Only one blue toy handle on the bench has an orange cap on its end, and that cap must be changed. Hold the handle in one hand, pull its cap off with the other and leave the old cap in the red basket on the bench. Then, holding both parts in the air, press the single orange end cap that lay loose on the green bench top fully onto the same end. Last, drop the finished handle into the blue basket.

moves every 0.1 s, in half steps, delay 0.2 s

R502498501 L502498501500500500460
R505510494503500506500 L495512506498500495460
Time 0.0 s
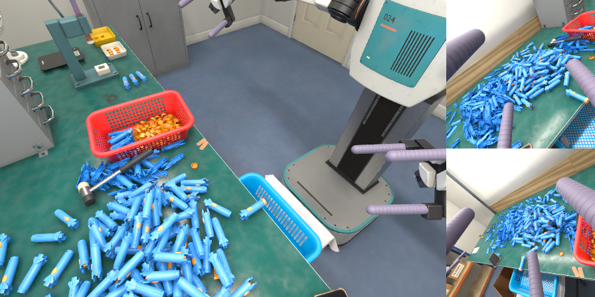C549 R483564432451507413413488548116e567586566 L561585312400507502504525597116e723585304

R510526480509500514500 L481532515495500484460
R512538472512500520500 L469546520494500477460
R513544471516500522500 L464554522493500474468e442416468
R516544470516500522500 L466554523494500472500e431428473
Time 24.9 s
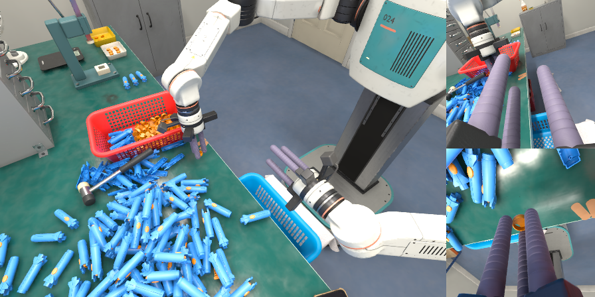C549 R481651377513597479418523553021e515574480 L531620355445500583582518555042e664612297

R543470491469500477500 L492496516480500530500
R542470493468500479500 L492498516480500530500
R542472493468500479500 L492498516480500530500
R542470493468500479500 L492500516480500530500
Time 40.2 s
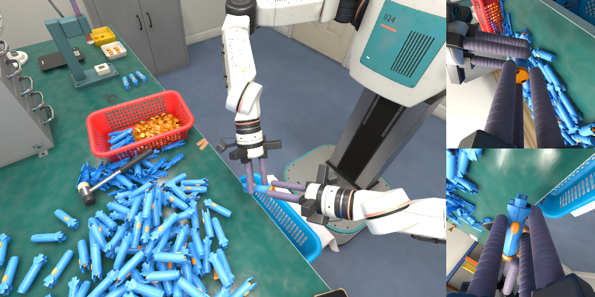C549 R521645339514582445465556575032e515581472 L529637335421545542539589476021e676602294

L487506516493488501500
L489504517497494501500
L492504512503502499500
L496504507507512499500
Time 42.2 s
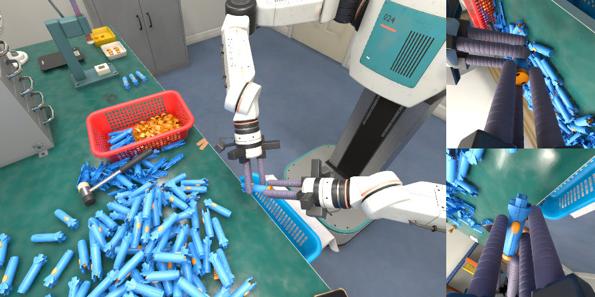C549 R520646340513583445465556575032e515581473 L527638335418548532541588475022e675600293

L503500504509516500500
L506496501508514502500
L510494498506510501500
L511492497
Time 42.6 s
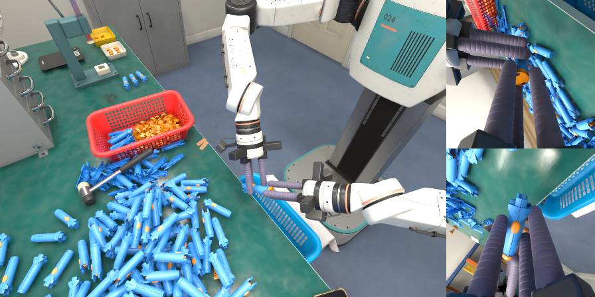C549 R521645339513583445465556575032e515581472 L528638335421545541538589476021e676601293

L512492495
L511494497500500500500
hold
hold
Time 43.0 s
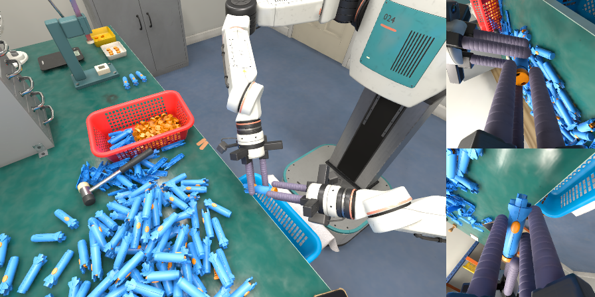C549 R522645339514582444465556575032e515581472 L530637333422544544538590477021e677601293

L511490497
L521484490
L517488493
hold
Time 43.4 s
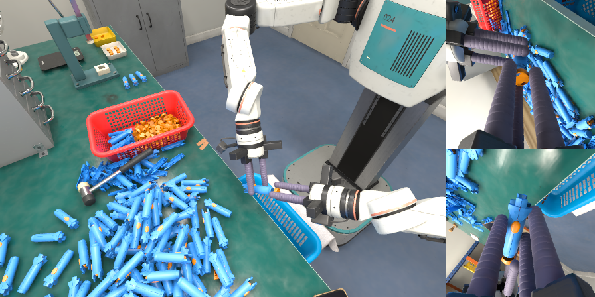C549 R522645339514582444465557575032e515581472 L532635332422544544538590477021e680600293

hold
hold
L494500508497500496500
L489502512493498492500
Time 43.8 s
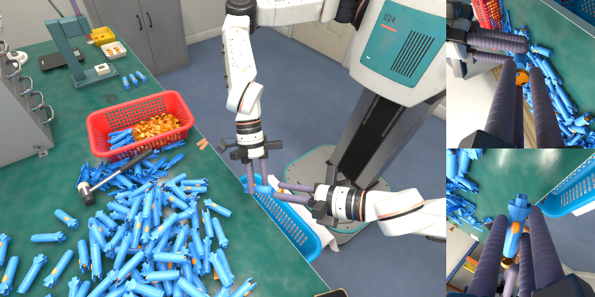C549 R522645339514582445465556575032e515581472 L533635332422544544538590477021e681600293

L490504511490492493500
L494502508488484496500
L495500509488482498500e490472493
L496500507487482500500
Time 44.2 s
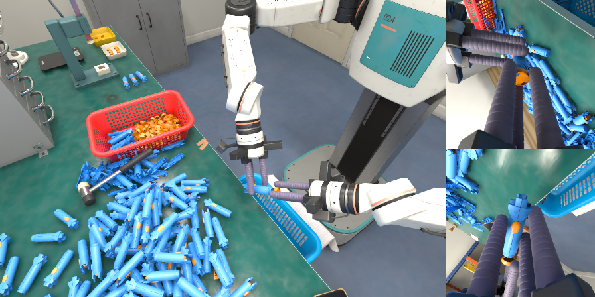C549 R522645339514582445465556575032e515581472 L531636333421550536543586474021e677597292

L495502506488482498500
L493502505491486500500
L493500505
L495502502
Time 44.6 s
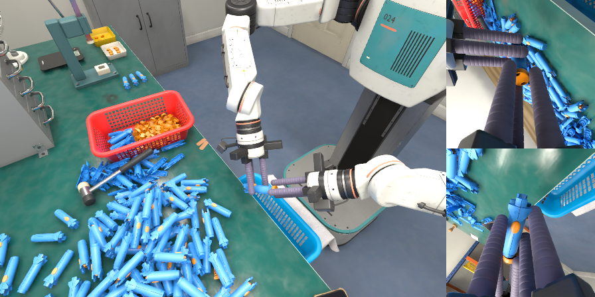C549 R522645339514582445465556575032e515581472 L529637334418553522547584472021e675595292

L496502500
L497504501503504499500
L496504500507510499500
L496504500509514500500
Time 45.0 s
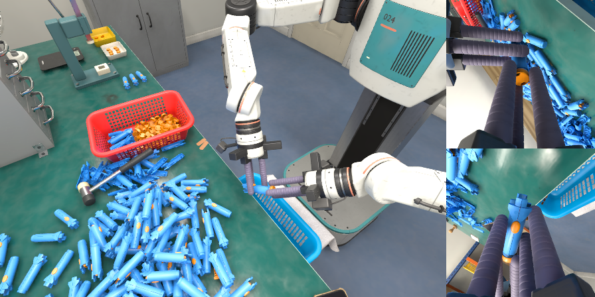C549 R521645339513582445465556575032e515581472 L528637334418553522547584472021e675595292

L497502501511516501500e493506501
L497500501511516501500e491520504
L496500503506510501500
hold
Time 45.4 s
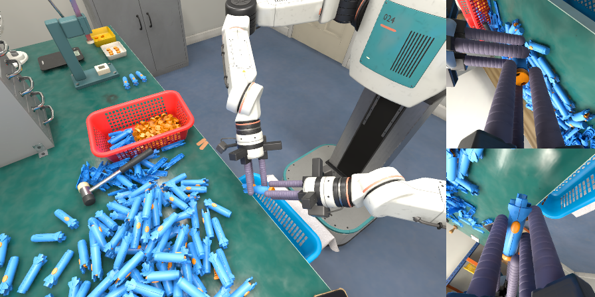C549 R521645339513582445465556575032e515581472 L528637334421551534544586474021e674595292

L499500502500500500500
hold
hold
L495504502504508500500
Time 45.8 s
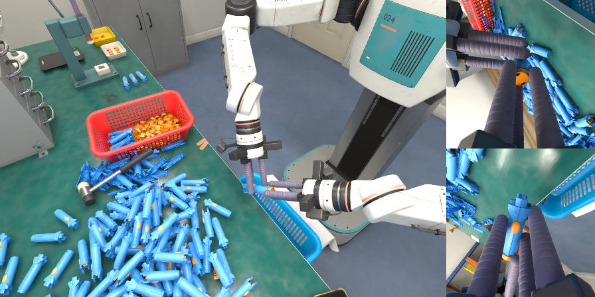C549 R521645339513582445465556575032e515581472 L528637334422550538542587474021e674596292

L491506504511518501500
L487508507512518499500
L486508509509514500500
L486506511506510501500
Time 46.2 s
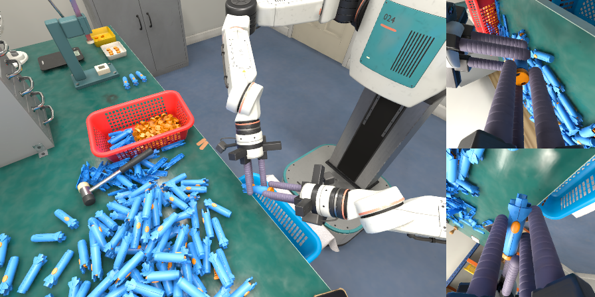C549 R521646339512583445466555576032e515581472 L527638335427547549540588476021e671600293

L488506510
R517488498496496498500 L494504508496492500500
L501500507487482500500
L502498510485478499500e506460489
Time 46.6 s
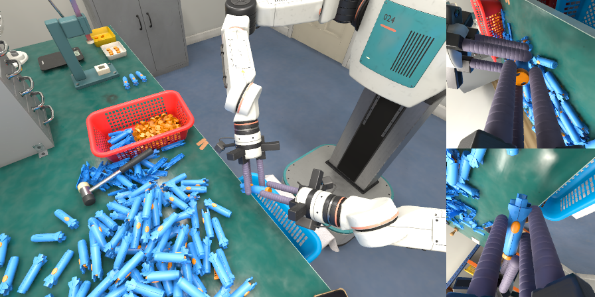C549 R520646339512583445466555576032e515581472 L526638335429545553539589477021e669602294

L495502513487480500500e493466492
L490504515488484501500e482476495
L487508516491488500500
R513490493 L486508518494490499500
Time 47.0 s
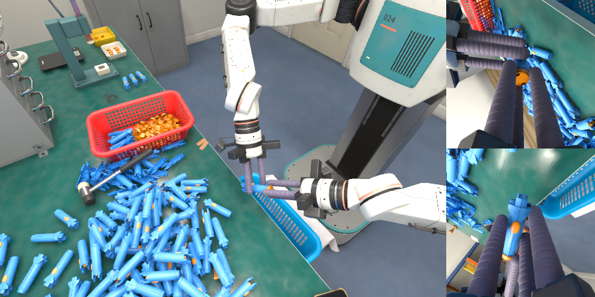C549 R520646340513582445465556575032e515581473 L527638336421551535543586473022e672593291

hold
L493504514502504501500
L495504509506510501500
L496504507509514500500
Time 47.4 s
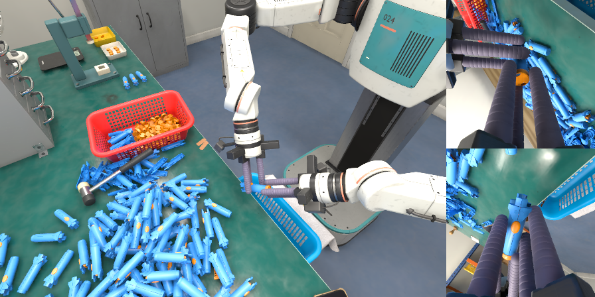C549 R520646340513583445466556576032e515581473 L526638336420552530545585473021e671592291

L497502505509516500500e488524505
L497502505511516501500
L492506507513518500500
L487508507512518499500
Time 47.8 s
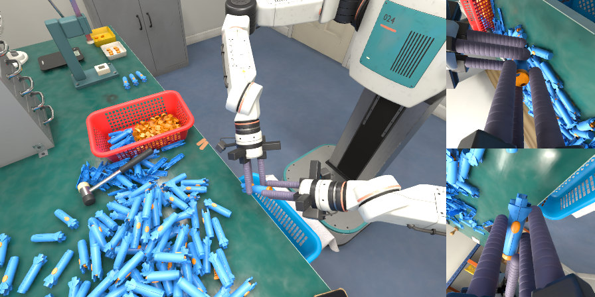C549 R521646339512583445467555576032e515581472 L527638335423549542541587474022e672595292

L485510508509514500500
L489506508
L500500504495492502500
L508494502488484501500
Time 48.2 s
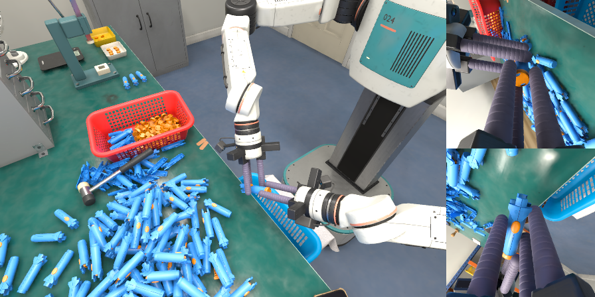C549 R520646339511583445467555577032e515581472 L525639336428545553539589476022e669600293

L511492501491486500500
L510492498494492499500
L511494497
L509492496
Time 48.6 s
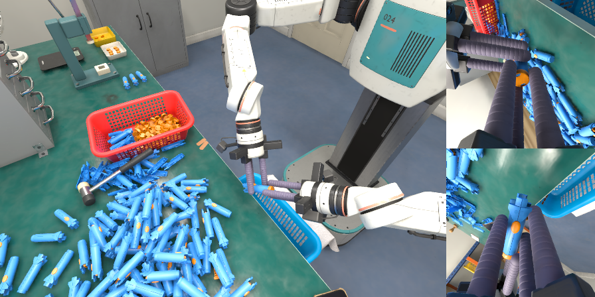C549 R522645339514582444465557575032e515581472 L528637335424549543542587475021e673595292

L508494497
hold
hold
L502498501
L496500503499500502524
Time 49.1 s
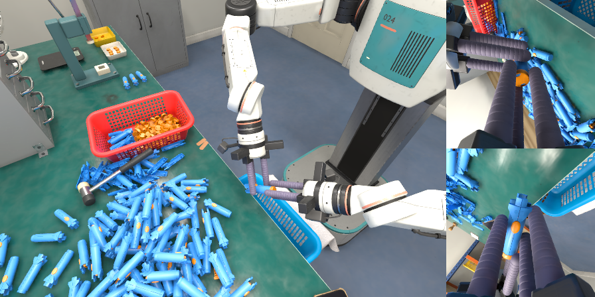C549 R523644338514582444465557574032e515581472 L528637335424549543542587475021e673594292

hold
L501498503
hold
L504494500
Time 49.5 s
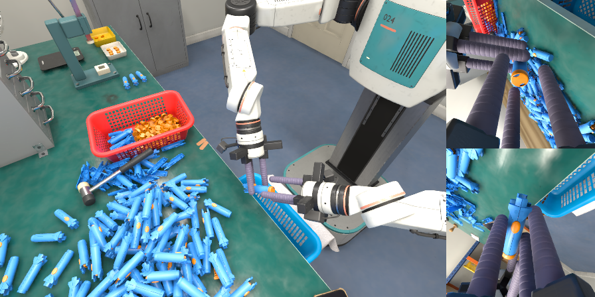C549 R522645339514582444465557575032e515581472 L528638335424548543541587474046e673595292

L524482488
R504500505499500502500 L547468475
R527508514503504508500 L567458463496496495500
R550520526508510515500 L576456458491492491500
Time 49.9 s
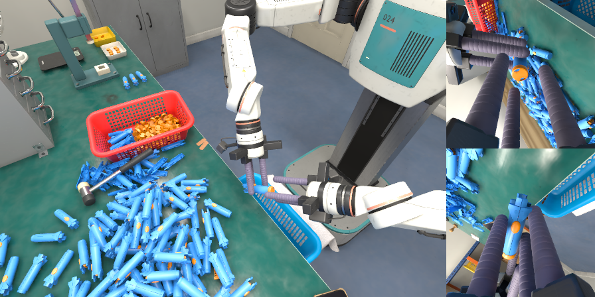C549 R522645339513582444465557575032e515581472 L533634332423548542541587474046e679592291

R565532536511512522500 L567464458485488485500
R572542540512514524500 L554476461479484480500
R564560533511514522500 L544480462475482478500
R551576527509512518500e507522461 L542482463475480478500
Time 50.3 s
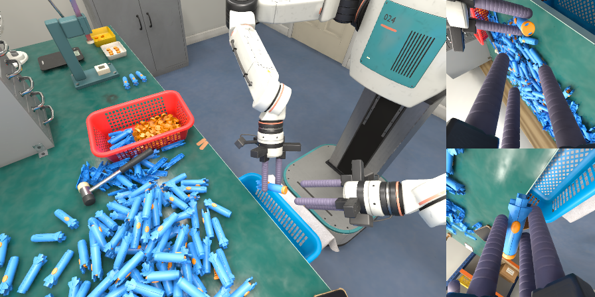C549 R535652345496586450464546581032e515576471 L548627322426560530552580469046e692583292

R530590516507508513500 L543482461475480478500
R513598505504506509500 L544480462475480478500
R504600497503504506500 L546480463475480478500
R497598496502502505500 L546480463475480478500
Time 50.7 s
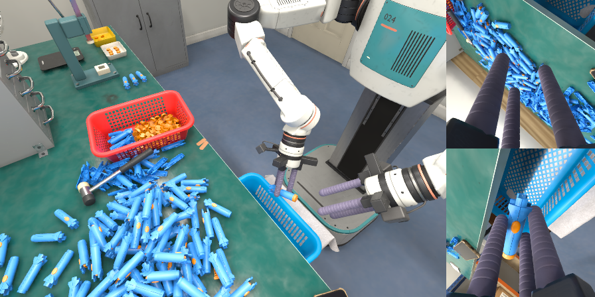C549 R542669349485588455465538586032e516580465 L556623314432573509566566465046e696578292

R494594495500502504500 L546480463475480478500
R496588495500502504500 L545478465475480478500e487492495
R496568498 L544478467475482478500
R496546498499502502533 L541480469479484480500
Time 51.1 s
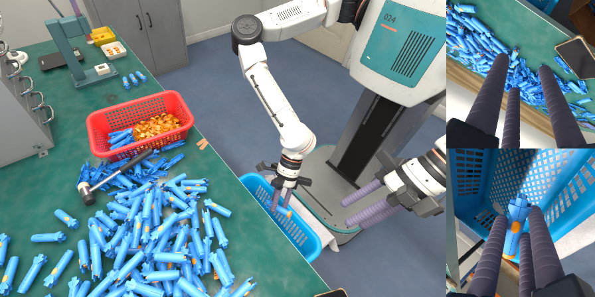C549 R542693347480588457466535587032e521595457 L567619305446583483582546467046e697574293

R498522499 L533484476483486485500
R501506503500500500500 L523488485487490486500
L513492493493494492500
hold
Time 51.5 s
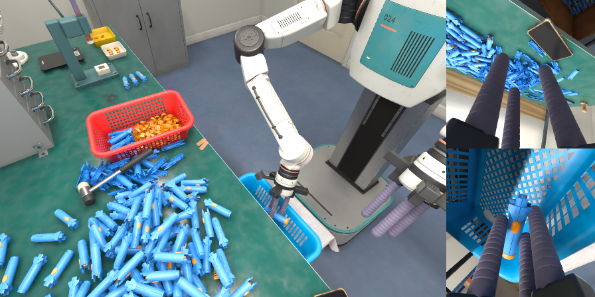C549 R541700347479588457466535588048e522600456 L575615299459585467590532470046e695572292

hold
hold
hold
hold
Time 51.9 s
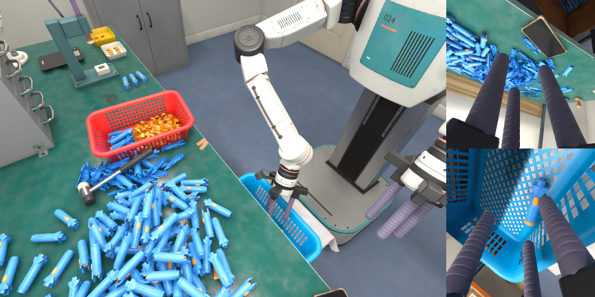C549 R541700347479588457466534588065e522600456 L575615298460585466591531471046e694571292

R502472505
R504442509
R506420510
R505412512
R506406514
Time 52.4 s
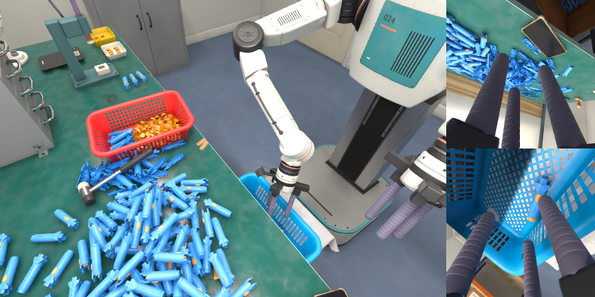C549 R542694347479588457466535588065e521596457 L575615298460585466591531471046e694571292

R506406514
R507406513 L501498503
R507408513
R505412512
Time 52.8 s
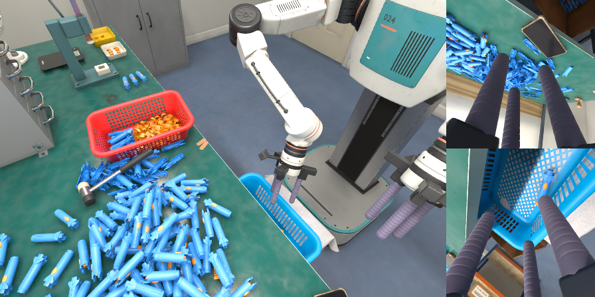C549 R543671350479588457466535587065e517580462 L575615298460585466591531471046e694571292

R505420512
R503438511
R503456508
R503476504
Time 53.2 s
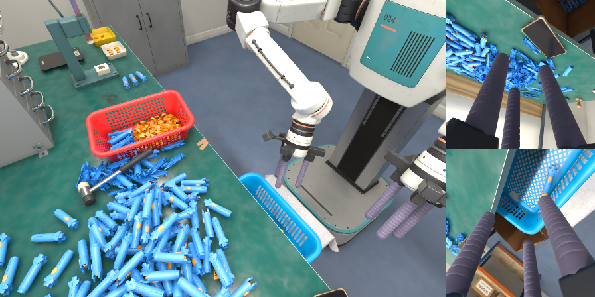C549 R544653352479588457466535587065e516570466 L575615298460585466591531471046e694571292

hold
hold
hold
hold
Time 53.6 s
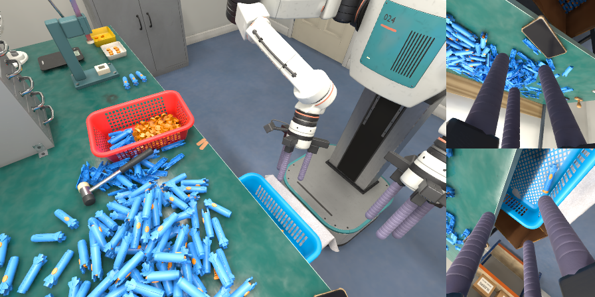C549 R544649353479588457466534588065e516569466 L575615298460585466591531471046e694571292

hold
hold
hold
hold
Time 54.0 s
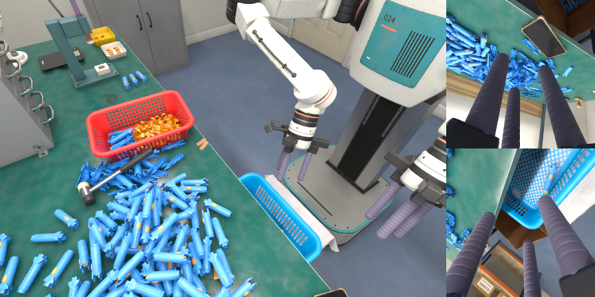C549 R544649353479588457466534588065e516569466 L575615298460585466591531471046e694571292

hold
hold
hold
hold
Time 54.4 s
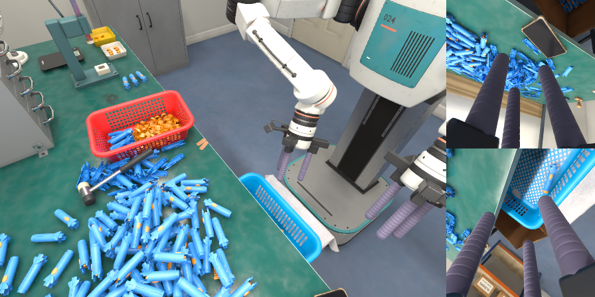C549 R544649353479588457466534588065e516569466 L575615298460585466591531471046e694571292

done
